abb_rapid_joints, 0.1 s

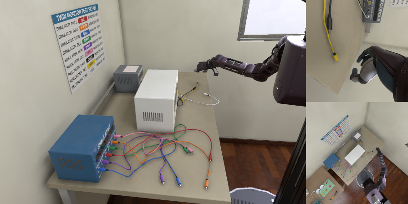R joints 8 47 13 77 22 -44 -38, 487 -599 92, 13 -74 -66, 99 17 0, 11, tips 15 23 90, 15 56 91, 5 37 63, -8 34 55, -18 33 50. Torso joints 713. Base. Camera 316 854 666, 31 -81 -49, -94 -33 -4
MoveAbsJ [8.5,46.7,12.9,77.4,21.5,-43.6,-37.6], vmax, fine, tool0;
g_MoveTo 11.1;
Set_thumb [14.7,22.9,90.1];
Set_index [14.9,56.5,91.4];
Set_middle [5.5,36.8,62.5];
Set_ring [-8.4,33.7,55.4];
Set_little [-17.8,32.7,49.9];
Set_torso [713.0];
Set_base [0.0,0.0,0.0];

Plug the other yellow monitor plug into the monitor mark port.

MoveAbsJ [14.4,45.1,9.4,68.3,20.0,-38.3,-39.2], vmax, fine, tool0;
Set_thumb [14.5,23.5,90.1];
Set_middle [4.7,36.8,62.7];
Set_little [-17.7,32.9,49.8];
